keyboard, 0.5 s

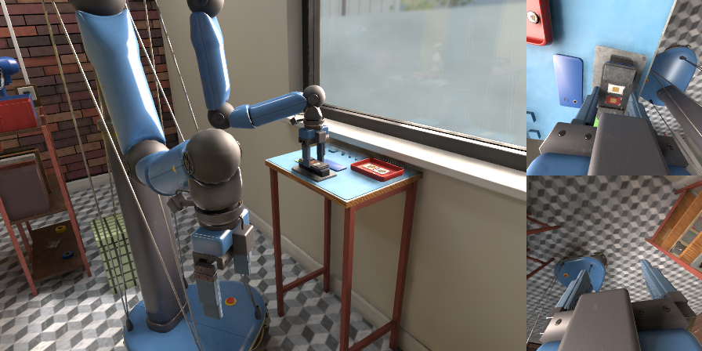R -78 384 452, 0 100 0, -38 0 -93, 94. L 151 450 1160, 0 100 0, -85 0 -52, 51. Base. Camera 495, -2 39 92, 100 6 0

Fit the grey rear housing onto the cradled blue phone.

L> a3 f11 x10
